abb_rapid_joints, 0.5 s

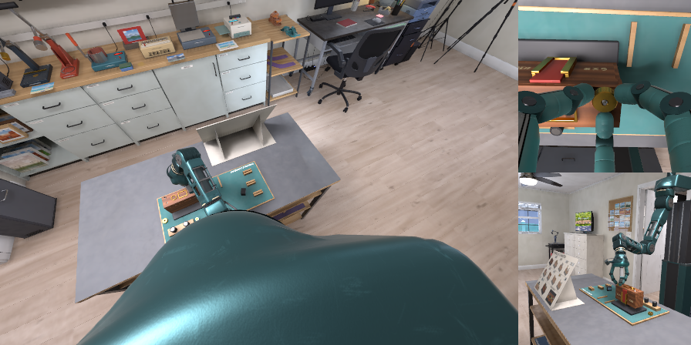R joints -12 23 87 32 -85 129, 522 148 139, 0 -1 -100, -40 -92 1, 24, tips 0 -21 152, 17 10 152, -18 10 152. Torso joints 841. Base. Camera 92 -23 858, 46 -18 -87, -35 -94 0
MoveAbsJ [-11.5,22.7,87.1,31.5,-85.1,129.4], vmax, fine, tool0;
g_MoveTo 24.0;
Set_thumb [0.0,-20.5,151.8];
Set_index [17.1,9.9,151.6];
Set_middle [-17.8,10.3,151.7];
Set_torso [840.6];
Set_base [0.0,0.0,0.0];

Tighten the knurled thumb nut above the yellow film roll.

MoveAbsJ [-10.1,33.8,67.9,40.8,-110.1,84.5], vmax, fine, tool0;
g_MoveTo 20.4;
Set_thumb [0.0,-18.0,151.4];
Set_index [14.0,8.3,150.6];
Set_middle [-14.9,8.3,150.8];
